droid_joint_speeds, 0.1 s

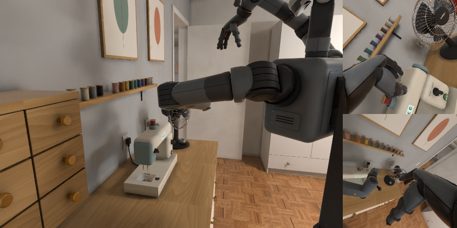R joints 128 60 -71 92 -80 98 -117, 438 -5 681, 0 0 -100, 100 0 0, 96, tips 17 -13 122, 29 106 124, 6 107 125, -18 107 121. L joints 64 52 -75 104 17 -84 81, 675 162 319, 28 34 -90, -93 -13 -34, 31, tips 17 -23 123, 26 -70 125, 6 -70 124, -13 -40 67. Torso joints 847. Camera -319 765 585, 84 -50 -22, -51 -86 -1

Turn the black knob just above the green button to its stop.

[0.00, -0.01, 0.00, 0.00, 0.00, 0.00, 0.00, 0.00, 0.000, 0.000, 0.000, 0.000, 0.000, 0.000, 0.000, 0.000, 0.000, 0.000, 0.000, 0.000, 0.01, -0.26, -0.42, 0.07, -0.78, -0.27, 0.04, 0.68, 0.000, 0.000, 0.000, 0.000, 0.000, 0.000, 0.000, 0.000, 0.000, 0.000, 0.000, 0.000, 0.000]
